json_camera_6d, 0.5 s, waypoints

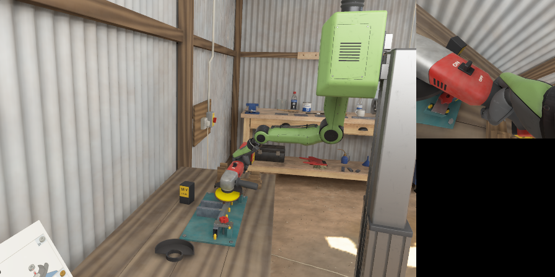R 157 154 1576, 8 92 38, -88 -12 47, 1, tips 13 36 122, 21 55 122, 5 48 122, -12 60 120. Base. Camera 1405, 2 -98 -21
{"arm": {"position": [0.157, 0.154, 1.576], "rotation": [-0.477, 0.368, -0.798, -0.876, -0.117, 0.469], "gripper": 0.001, "thumb": [0.013, 0.036, 0.122], "index": [0.021, 0.055, 0.122], "middle": [0.005, 0.048, 0.122], "ring": [-0.012, 0.060, 0.120]}, "base": [0.000, 0.000, 0.000]}

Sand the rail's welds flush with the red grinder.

{"arm": {"position": [0.157, 0.149, 1.573], "rotation": [-0.482, 0.358, -0.799, -0.873, -0.118, 0.473], "gripper": 0.000, "thumb": [0.012, 0.056, 0.115], "index": [0.020, 0.049, 0.120], "middle": [0.005, 0.047, 0.121], "ring": [-0.012, 0.059, 0.120]}, "base": [0.000, 0.000, 0.000]}
